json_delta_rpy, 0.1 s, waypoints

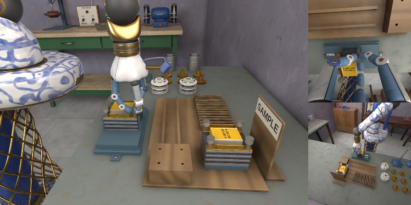R 437 -117 91, 1 2 -100, -54 -84 -2, 10, tips 0 -15 146, 12 0 144, -8 8 145. Base. Camera 541 -579 355, -9 88 -47, 100 8 -3

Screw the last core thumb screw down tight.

{"arm": {"position": {"x": -3.1, "y": -2.4, "z": 0.8}, "rotation": {"roll": -0.3, "pitch": 0.4, "yaw": -5.0}, "grip": 0.06, "thumb": {"thumb_x": 1.0, "thumb_y": 19.6, "thumb_z": -11.1}, "index": {"index_x": -27.0, "index_y": 6.0, "index_z": -13.0}, "middle": {"middle_x": 9.0, "middle_y": -24.0, "middle_z": -13.0}}, "base": {"forward": -0.2, "left": -0.1, "turn_left": 0.0}}
